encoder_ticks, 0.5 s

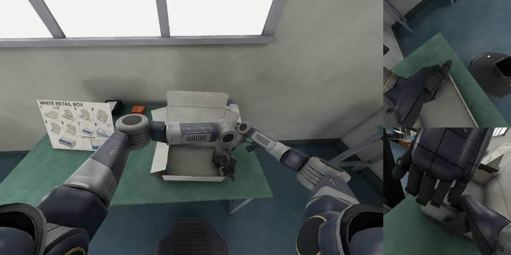R joints 42 59 -93 59 107 -82 -76, 426 -161 793, -35 0 -94, -8 100 3, 3, tips 16 39 123, 21 58 125, 5 57 122, -12 58 120, -28 58 109. L joints -10 76 -93 70 86 -76 -7, 358 -115 875, -14 49 -86, 0 87 49, 0, tips 64 -96 80, 23 -81 104, 5 -84 111, -13 -79 106, -32 -68 91. Torso joints 593. Base. Head 0 48. Camera 112 -1 1453, 67 0 -75, 0 -100 0
2523,2721,992,2721,3267,1117,1183,3,16,39,123,21,58,125,5,57,122,-12,58,120,-28,58,109,1940,2914,993,2845,3021,1180,1973,0,64,-96,80,23,-81,104,5,-84,111,-13,-79,106,-32,-68,91,593,0,0,2048,2048,2595

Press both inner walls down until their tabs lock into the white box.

2513,2720,996,2700,3277,1105,1181,0,18,66,110,20,40,118,5,51,119,-12,59,120,-28,57,109,1946,2903,983,2843,3015,1192,1968,0,64,-96,80,23,-81,104,5,-85,112,-13,-79,107,-32,-69,91,592,0,0,2048,2048,2595
